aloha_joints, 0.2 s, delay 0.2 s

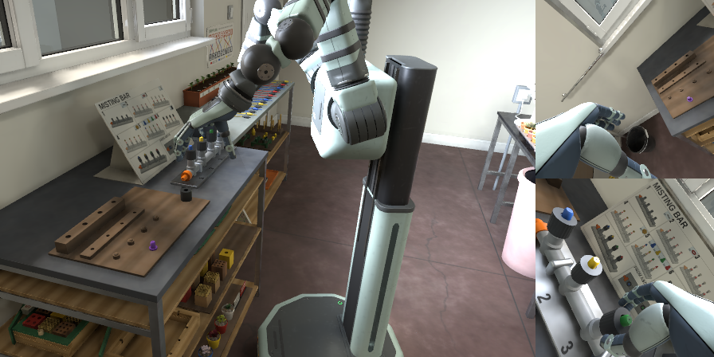R joints 140 27 -30 118 -23 15 -35, 446 -406 113, 0 0 -100, 100 -7 0, 45, tips 13 11 105, 19 68 106, 6 68 105, -9 34 55. L joints 160 -14 -62 125 -56 -16 -18, 407 352 344, 0 0 -100, -100 0 0, 81, tips 13 10 103, 18 -89 104, 3 -89 105, -11 -90 102. Torso joints 710. Base. Camera 349 1122 662, -7 -90 -43, -100 6 5
[2.795, -0.245, -1.075, 2.184, -0.982, -0.275, -0.309, 1.00, 0.013, 0.010, 0.103, 0.018, -0.089, 0.104, 0.003, -0.089, 0.105, -0.011, -0.090, 0.102, 2.441, 0.471, -0.532, 2.052, -0.395, 0.263, -0.616, 0.55, 0.013, 0.011, 0.105, 0.019, 0.068, 0.106, 0.006, 0.068, 0.105, -0.009, 0.034, 0.055, 0.710, 0.000, 0.000, 0.000]

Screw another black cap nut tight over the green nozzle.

[2.795, -0.245, -1.074, 2.184, -0.982, -0.275, -0.308, 1.00, 0.013, 0.010, 0.103, 0.018, -0.089, 0.104, 0.003, -0.089, 0.105, -0.011, -0.090, 0.102, 2.316, 0.610, -0.584, 1.679, -0.790, -0.371, -1.262, 0.56, 0.013, 0.011, 0.105, 0.019, 0.068, 0.106, 0.006, 0.068, 0.105, -0.009, 0.034, 0.055, 0.710, 0.000, 0.000, 0.000]
